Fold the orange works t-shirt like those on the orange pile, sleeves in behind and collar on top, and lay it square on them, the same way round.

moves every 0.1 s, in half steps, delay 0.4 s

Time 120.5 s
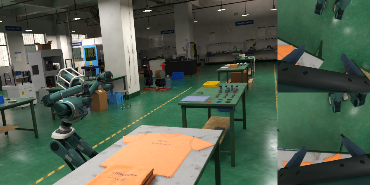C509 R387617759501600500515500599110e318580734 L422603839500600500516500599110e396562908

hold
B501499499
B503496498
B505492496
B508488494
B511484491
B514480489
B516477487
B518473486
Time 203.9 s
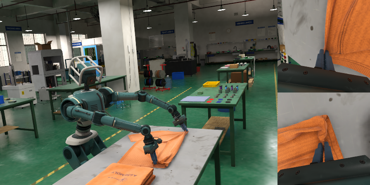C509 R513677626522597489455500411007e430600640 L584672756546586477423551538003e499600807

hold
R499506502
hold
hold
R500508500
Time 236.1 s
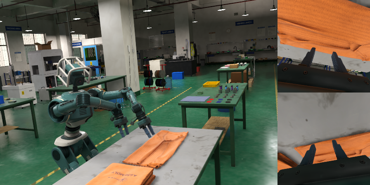C509 R464650694526596487545500589051e407570644 L510648676540589479545500589050e470583759

B502497500
B504493500
B507487500
B509481500
B511475500
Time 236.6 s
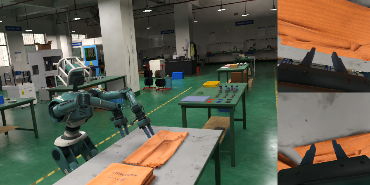C509 R464650694526596487545500589051e408570644 L510648676540589479545500589050e470583759

B513472501
B515469501
B516466501
B517464500
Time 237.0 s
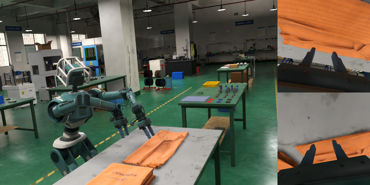C509 R464650688526596487545500589051e408570639 L510648671540589479545500589050e470583753

B518462500
B518462500
B517463501
B516466501
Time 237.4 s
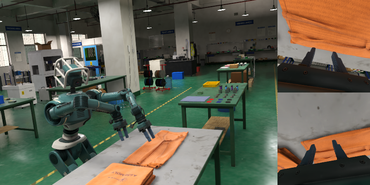C509 R464650674526596487545500589051e408570625 L510648657540589479545500589050e470583739

B515468500
B514472500
B512475500
B510480501
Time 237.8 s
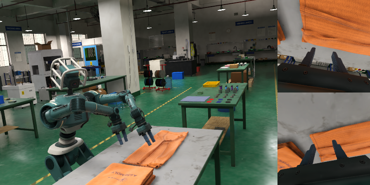C509 R463650657526596487545500589051e407570607 L509648639540589479545500589050e469583722

B507485500
B504491500
hold
hold
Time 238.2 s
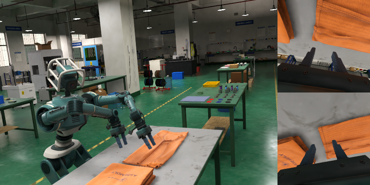C509 R463650643526596487545500589051e407570593 L509648626540589479545500589050e469583708

hold
hold
hold
R504510502 L500510496502500501505
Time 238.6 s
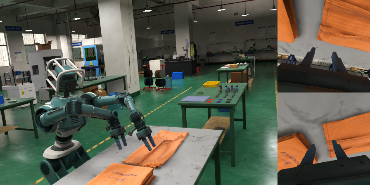C509 R463650638526596487545500589051e407570588 L509648621540589480545500589050e469583703

R509522504502500501500 L501522494
R513534506504500500500 L501534489504498500500
R516540507504498500500 L501540487504498500500
R515542507504498500500 L501544487504498500500
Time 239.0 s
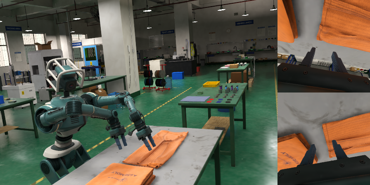C509 R463650638526596487545500589051e407570589 L509648621540589479545500589050e469583704

R513544506506500501500 L502544490504498500500
R510546502504500500500 L501544489504498500500
R508546502503498499500 L500544491504498500500
R505546502503498499500 L501546494
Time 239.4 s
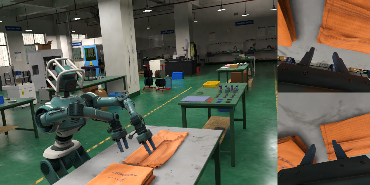C509 R466656639526596489544498590051e409574590 L509654619540590482544498590055e467587699

R504544502 L502544496503500499500
R503538499 L501536498
R502528501 L499526497
R501514503 L501516498
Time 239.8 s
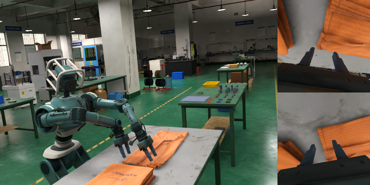C509 R468666640526596492544495590051e411581590 L509664617540590486543495590055e464594694

hold
R501500498 L500500500
hold
hold
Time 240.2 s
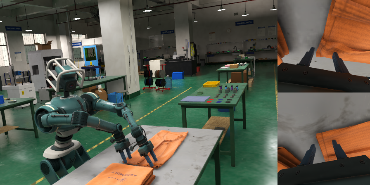C509 R468674641526596494543494590051e413586591 L509671616540590487543494590055e462600691

hold
R500504500 L502502501
R500506500 L503506499
R502506501 L503508499
R503506499 L503508499
R503506499 L503506499
